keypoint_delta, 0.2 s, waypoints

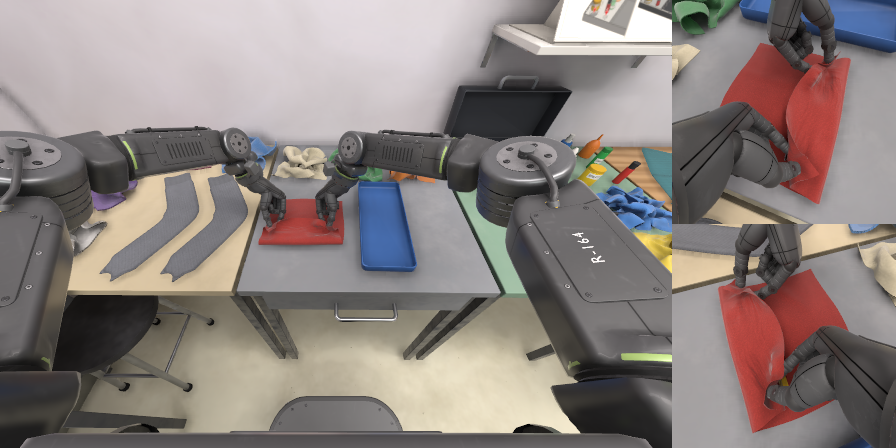R -24 454 398, -1 78 -62, -64 47 60, 4, tips 13 27 104, 13 51 105, 6 36 61, -8 34 54, -18 33 49. L -158 455 401, -1 78 -62, -66 -47 -58, 5, tips 12 -27 104, 13 -52 106, 6 -37 59, -8 -35 52, -18 -33 47. Base. Head 0 49. Camera 1268, 0 75 66, 100 0 0

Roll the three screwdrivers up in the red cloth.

R497492492505515517496518529t500495500i499507500m499500502r500500501l500500501 L502493493497514515505516526t500505500i500496500m500500501r500501502l500500501 B500500500
